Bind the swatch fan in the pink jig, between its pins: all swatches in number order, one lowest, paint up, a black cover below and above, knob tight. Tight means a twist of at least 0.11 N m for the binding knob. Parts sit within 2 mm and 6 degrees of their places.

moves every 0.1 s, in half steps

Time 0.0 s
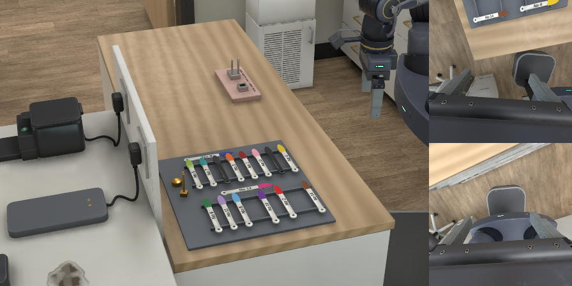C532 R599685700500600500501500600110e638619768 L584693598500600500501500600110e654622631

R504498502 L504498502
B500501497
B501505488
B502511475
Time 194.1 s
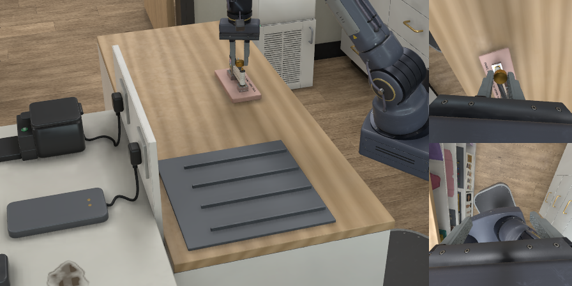C532 R635685748500600500586500552110e713626740 L516725719500600500400500508025e561633663

L517518536500488500500
L507514513
L503506504
hold
L501498498
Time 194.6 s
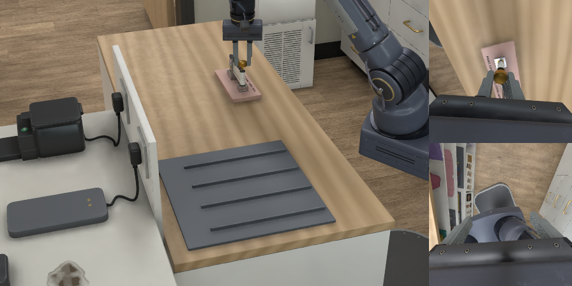C532 R635685748500600500586500552110e713626740 L517727722500600500400500504025e561635667

hold
hold
L500498496
L500500496
L500500496
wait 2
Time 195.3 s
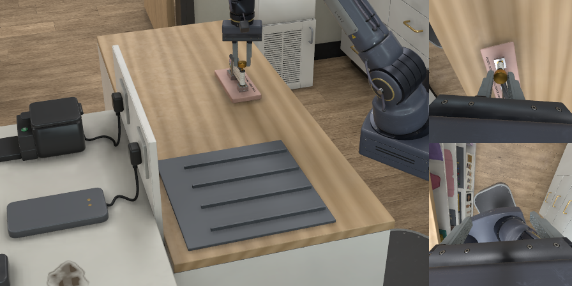C532 R635685748500600500586500552110e713626740 L517727722500600500400500504025e561635666

L503500499
L503504499
L502506501
L500508500
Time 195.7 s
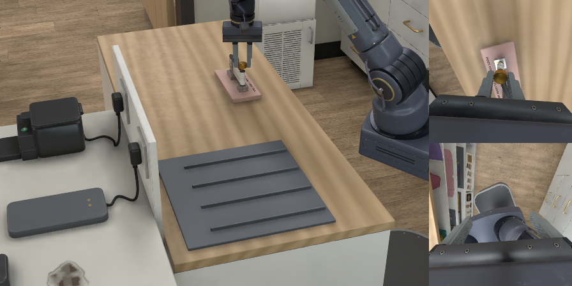C532 R635685748500600500586500552110e713626740 L517728722500600500400500504025e561635667

L501508498
L501506498
L501504498
hold
hold
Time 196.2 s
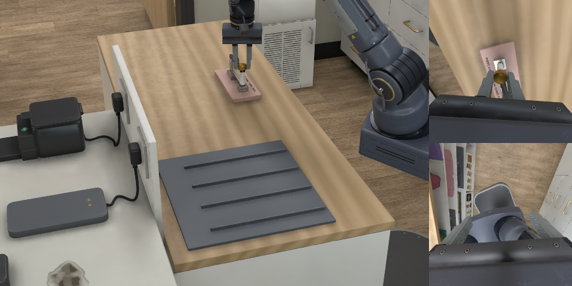C532 R635685748500600500586500552110e713626740 L517729722500600500400500504025e560635667

L501500498500544500500
L501500498500590500500
L501502498501614498500
L501502498501614498500
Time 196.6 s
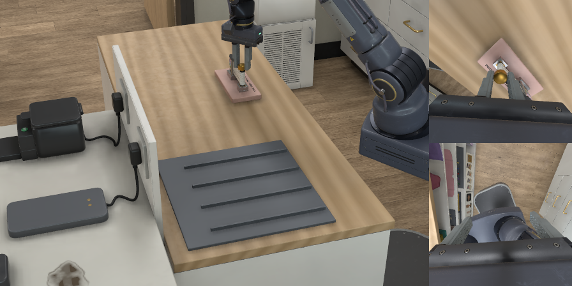C532 R635685748500600500586500552110e713626740 L517729722500600500420500560025e558636665

L503502499500612500500e477512479
L503502499500614500500
L503502499500614500500
L501502498500616500500
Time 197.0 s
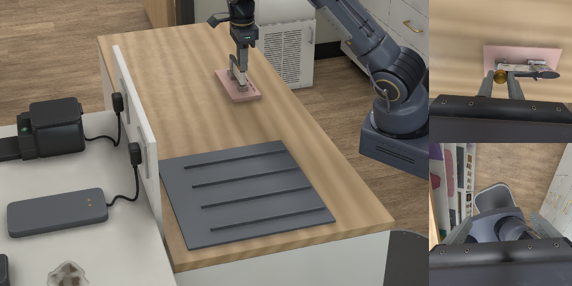C532 R635685748500600500586500552110e713626740 L517730722500600500487500599025e554638661

L501502498500614500500
L501502498500616500500
L501502498500614500500
L501502498500614500500e480520483
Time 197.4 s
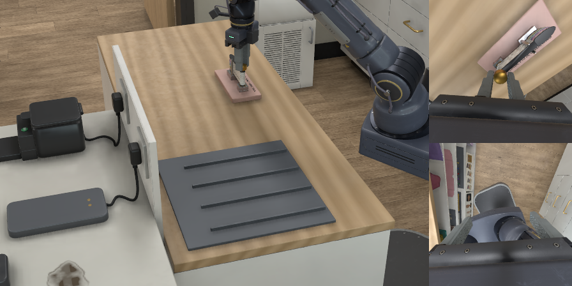C532 R635685748500600500586500552110e713626740 L517730722500600500562500578025e551641658

L501502498500616500500
L501502498500616500500
L501502498500616500500
L501502498500614500500
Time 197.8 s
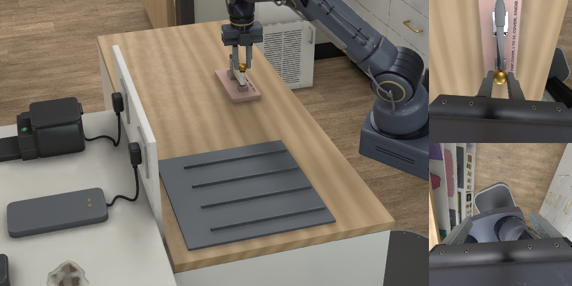C532 R635685748500600500586500552110e713626740 L517730722500600500600500508025e548644655

L501502498500614500500e480520485
L501502498500614500500
L501502498500614500500
L501502498502612501500
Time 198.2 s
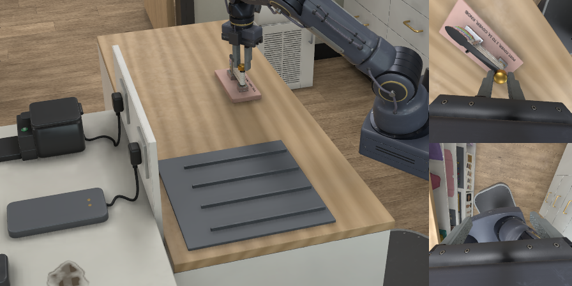C532 R635685748500600500586500552110e713626740 L517730722501600500582499442025e544648652

L501502498502614501500e482522486
L501502498502614501500
L501502498500618500500
L501502498500614500500
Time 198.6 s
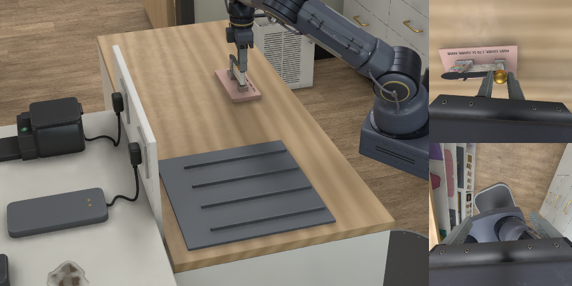C532 R635685748500600500586500552110e713626740 L517730722501600500504500400025e541652650

L500502500500612500500e483526489
L501502498502608501500
L500502500502570501500
L503502499500528500500
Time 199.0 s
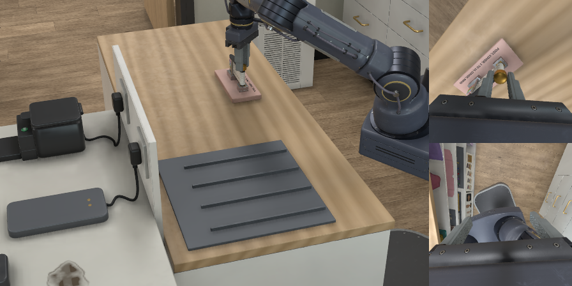C532 R635685748500600500586500552110e713626740 L517730722500600500448500415025e538656648

hold
hold
L501502498500498500510
L501502498500498500508
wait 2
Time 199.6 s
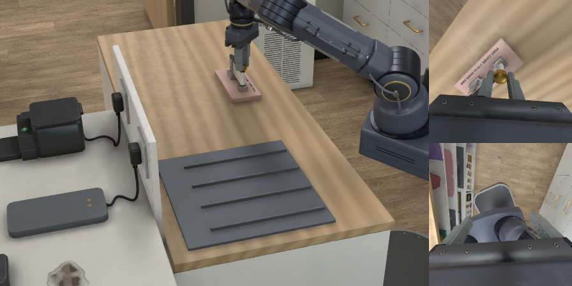C532 R635685748500600500586500552110e713626740 L517730722500600500446500416025e538656648

hold
hold
L503498499500492500500
L503498499500456500500
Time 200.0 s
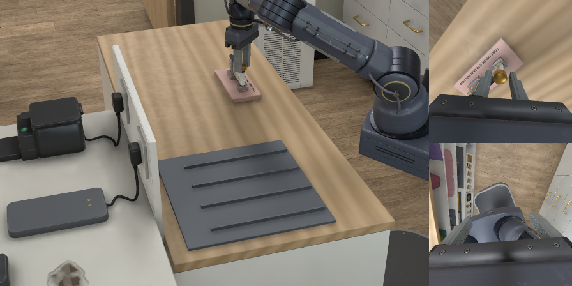C532 R635685748500600500586500552110e713626740 L517730721500600500446500416033e538656648

L502498501500416500500
L502498501499394502500e512482508
L503498499499388502500
L501498498500388500500
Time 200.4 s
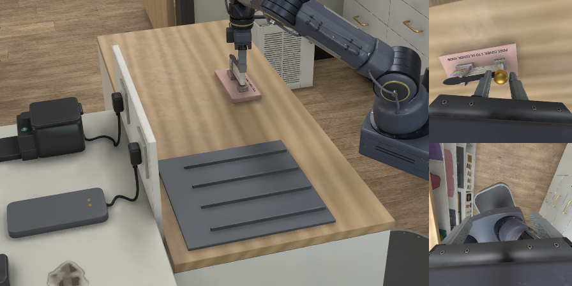C532 R635685748500600500586500552110e713626740 L517730722500600500502500400033e541652650

L501498498502390501500
L501498498500390500500
L503498499500388500500e512484511
L502498501500386500500
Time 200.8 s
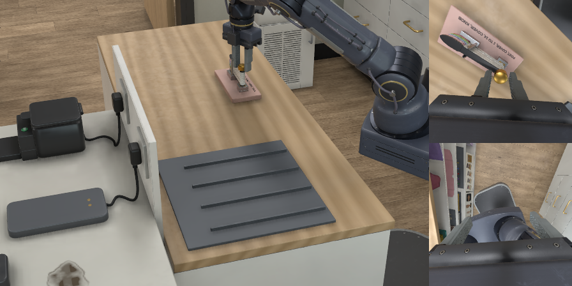C532 R635685748500600500586500552110e713626740 L517730722500600500579500438033e544648652

L501498498500388500500
L501498498500388500500
L501498498500388500500
L503498499500388500500e513488514
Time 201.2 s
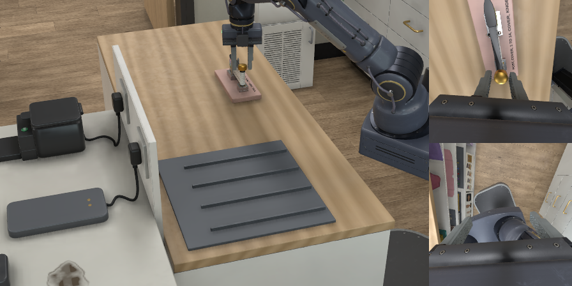C532 R635685748500600500586500552110e713626740 L516730722500600500600500502033e547644654

L503498499500390500500
L503498499500388500500
L501498498500390500500
L501498498498386499500
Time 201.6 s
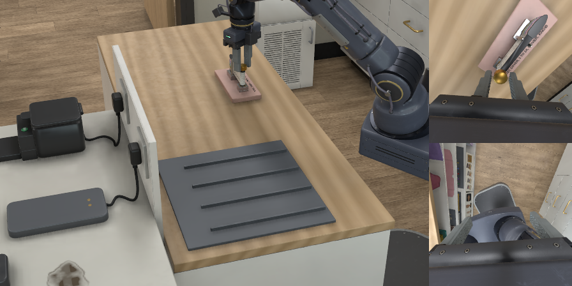C532 R635685748500600500586500552110e713626740 L517730722500600500562500579033e551641657

L500498500500388500500
L500498500499388502500e513490514
L503498499500390500500
L503498499500388500500
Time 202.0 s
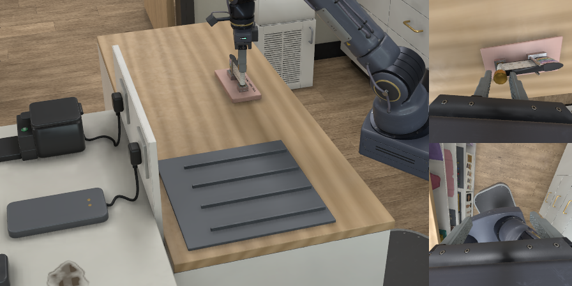C532 R635685748500600500586500552110e713626740 L517730722500600500487500599033e554639660

L501498498500390500500
L501498498500388500500
L501498498500388500500
L503498499500388500500
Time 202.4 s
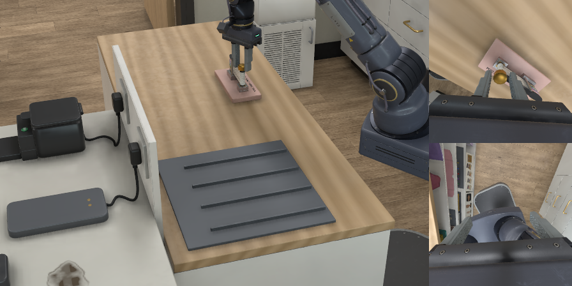C532 R635685748500600500586500552110e713626740 L516730722500600500421500561033e557637664

L503498499500390500500e514494516
L503498499500388500500
L501498498499396502500
L501498498499432502500
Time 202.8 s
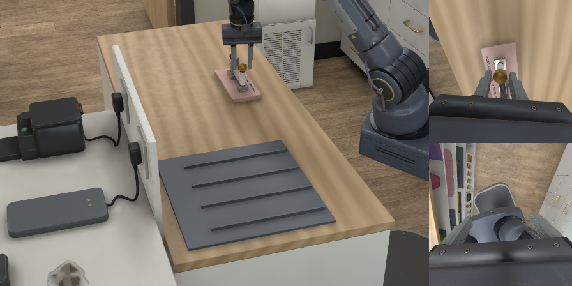C532 R635685748500600500586500552110e713626740 L517730722500600500400500497033e561635668

L501500498500474500500
L501500498
L503500499500502500483
L503498499
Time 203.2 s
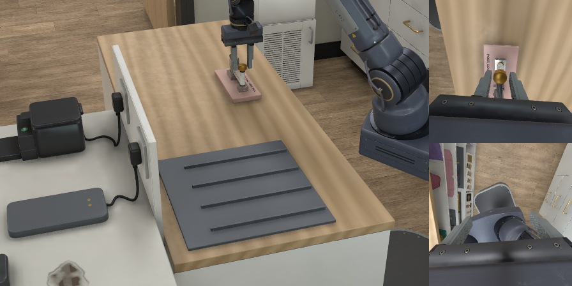C532 R635685748500600500586500552110e713626740 L517730722500600500403500477033e562635668

L503498499500500500500
hold
L501498498500508500500
L501500498500546500500
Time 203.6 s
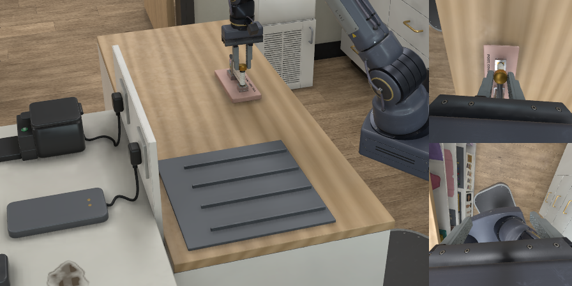C532 R635685748500600500586500552110e713626740 L517730722500600500402500478025e562635668

L501500498500586500500
L501500498500610500500e478510477
L501500498500614500500
L501500498501614498500
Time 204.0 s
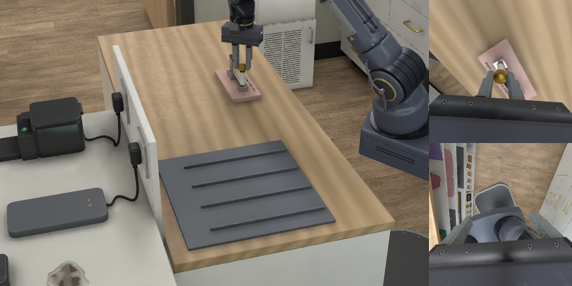C532 R635685748500600500586500552110e713626740 L517730722500600500407500536025e558636665

L501500498501614498500
L501500498500612500500
L503500499500616500500
L503500499500616500500
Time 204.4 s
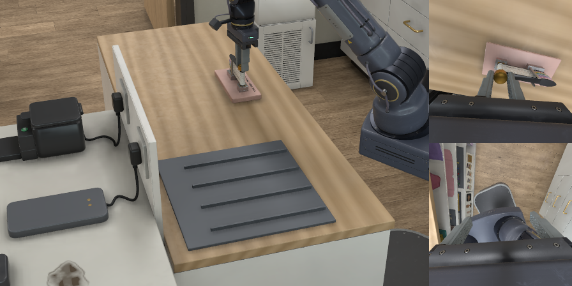C532 R635685748500600500586500552110e713626740 L517730722500600500470500595025e555638661

L501500498500614500500e479516480
L501500498501614498500
L501500498501614498500
L501500498500614500500
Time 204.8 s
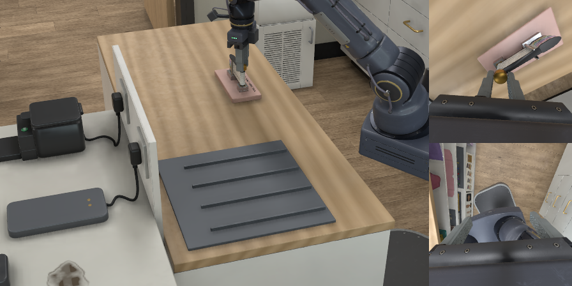C532 R635685748500600500586500552110e713626740 L517730722500600500549500587025e551641658

L503500499500612500500
L503500499500612500500
L501500498500614500500e479520485
L501500498500614500500
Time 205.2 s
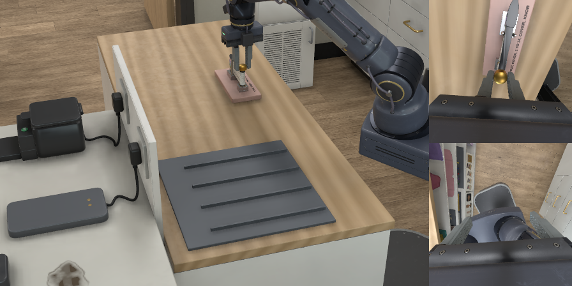C532 R635685748500600500586500552110e713626740 L517730722500600500596500527025e548644655

L501500498500616500500
L501502498500616500500
L503502499500616500500
L501502498500614500500
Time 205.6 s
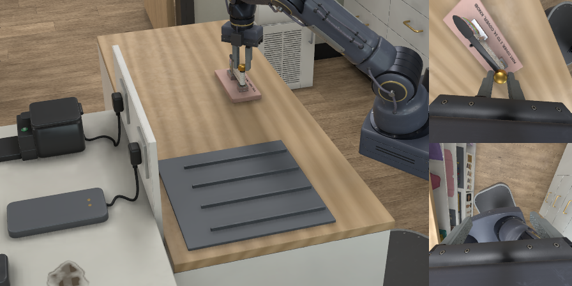C532 R635685748500600500586500552110e713626740 L517730722500600500591500458025e544647652

L501502498500616500500e480526487
L501502498500616500500
L501502498500616500500
L501502498500616500500
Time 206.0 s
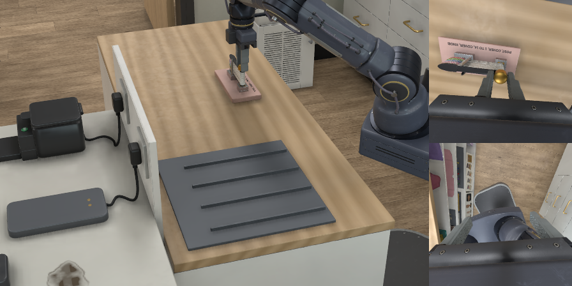C532 R635685748500600500586500552110e713626740 L517730722500600500522500402025e541652650

L501502498500608500500
L501502498500568500500
L501502498500528500500
hold
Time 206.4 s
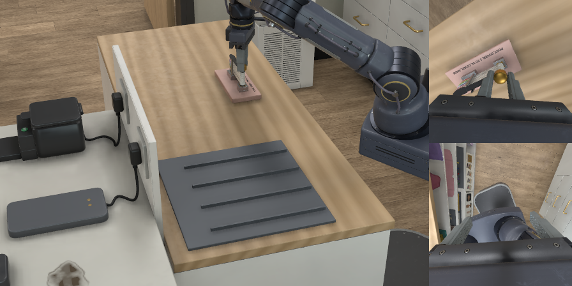C532 R635685748500600500586500552110e713626740 L517730722500600500471500404025e539654648

hold
L501502498500500500510
L501502498500500500508
hold
hold
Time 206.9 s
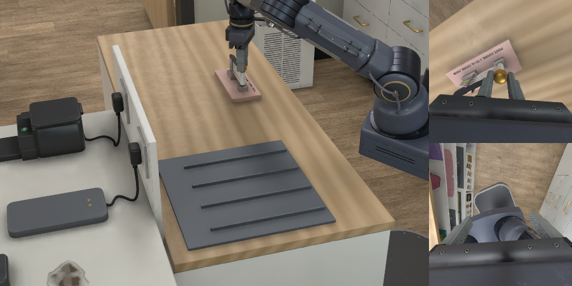C532 R635685748500600500586500552110e713626740 L517730722500600501471501404026e539654648

hold
L503498499
L503496499500492500500
L502498501500454500500e502498505
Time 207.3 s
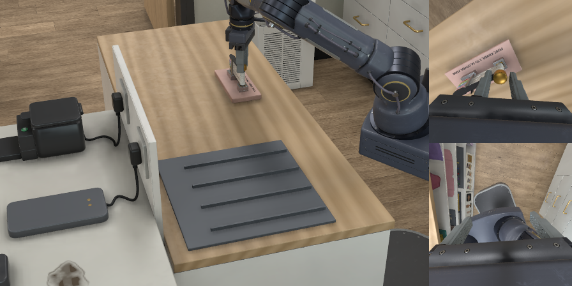C532 R635685748500600500586500552110e713626740 L517730721500600500471500404033e539654648

L502498501500414500500
L503498499499392502500
L503496499499386502500
L501498498500388500500e512484511
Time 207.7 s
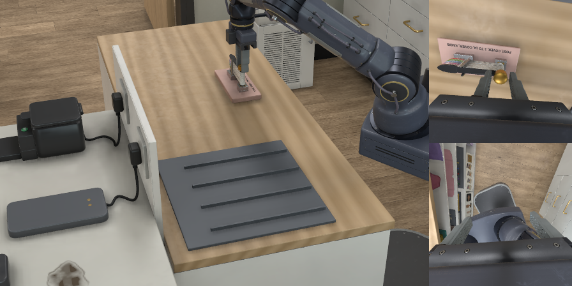C532 R635685748500600500586500552110e713626740 L517730722500600500530500405033e542651650

L500498500500386500500
L501498498500384500500
L503498499500388500500
L503498499500388500500
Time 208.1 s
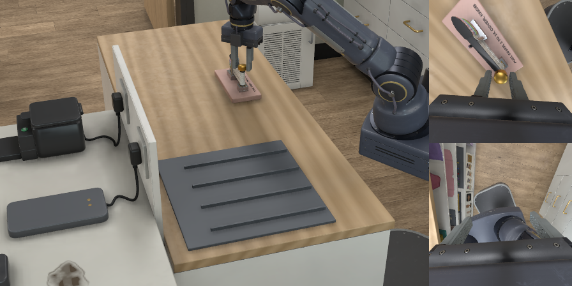C532 R635685748500600500586500552110e713626740 L517730722500600500593500465033e545647653

L501498498500386500500e511486513
L501498498500386500500
L501498498500388500500
L503498499500386500500
